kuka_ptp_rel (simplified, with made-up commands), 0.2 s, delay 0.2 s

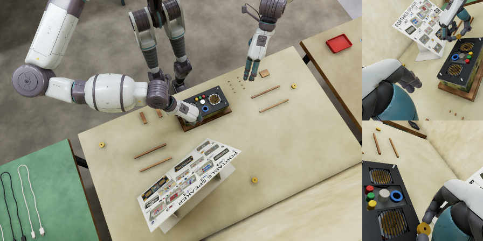R joints 58 54 -75 121 47 -53 26, 537 -96 90, 0 0 -100, 72 70 0, 9, tips 25 37 133, 26 77 135, 9 55 81. L joints 14 66 -18 138 56 -66 17, 445 243 192, 1 1 -100, -81 58 0, 119, tips 21 14 152, 29 -129 154, 6 -130 155. Torso joints 568. Base. Camera 861 -262 1185, -29 12 -95, 41 91 -1

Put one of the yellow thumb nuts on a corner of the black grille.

R: PTP_REL {A1 -0.08, A2 -0.28, A3 -0.15, A4 0.01, A5 -0.80, A6 -0.55, A7 0.17}
R: GRIP(0.0)
L: PTP_REL {A1 -0.04, A2 0.04, A3 0.03, A4 0.00, A5 0.02, A6 0.05, A7 -0.01}
